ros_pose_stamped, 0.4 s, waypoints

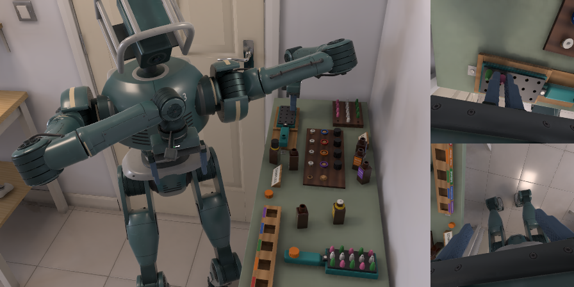R 288 20 242, 0 0 -100, 0 -100 0, 110. L -167 508 57, -1 1 -100, 90 -43 -1, 10. Base. Camera 1098 -28 952, -78 14 -61, 23 97 -7
right_pose: {position: {x: 0.2876, y: 0.0196, z: 0.2419}, orientation: {x: -1.000, y: 0.000, z: 0.000, w: 0.000}}
right_gripper: {position: 0.1100}
left_pose: {position: {x: -0.1667, y: 0.5079, z: 0.0571}, orientation: {x: -0.846, y: -0.533, z: 0.003, w: 0.006}}
left_gripper: {position: 0.0101}
base: {forward: 0.0000, left: 0.0000, turn_left: 0.000}

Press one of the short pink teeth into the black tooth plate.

left_pose: {position: {x: -0.1668, y: 0.5086, z: 0.0510}, orientation: {x: -0.847, y: -0.532, z: 0.003, w: 0.006}}
left_gripper: {position: 0.0060}
base: {forward: 0.0000, left: -0.0002, turn_left: 0.000}
